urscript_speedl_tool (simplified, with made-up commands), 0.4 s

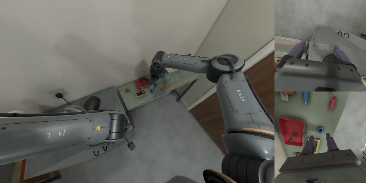R 123 643 432, -5 100 -5, 74 0 -67, 40. L -75 576 74, 0 100 0, -90 0 -44, 94. Camera 713, 0 85 52, 100 0 0

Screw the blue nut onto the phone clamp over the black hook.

right: speedl(in_tool([0.015, 0.010, 0.051, -0.01, 0.14, -0.12]), a=5)
right: rq_move(146)
left: speedl(in_tool([0.000, 0.000, 0.000, 0.00, 0.00, 0.00]), a=5)
left: rq_move(0)
